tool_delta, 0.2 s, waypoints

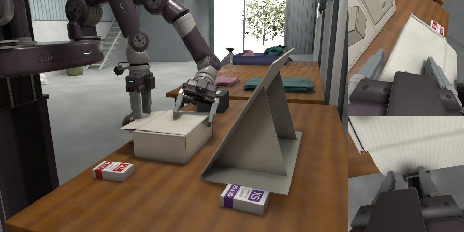R -112 248 953, 0 100 0, -40 0 -92, 54. L 46 246 870, -30 57 -76, -95 -27 17, 94. Base. Camera 330, -1 27 96, 100 4 0

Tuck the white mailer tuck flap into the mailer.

R499500533500501500501 L500500500500500500500
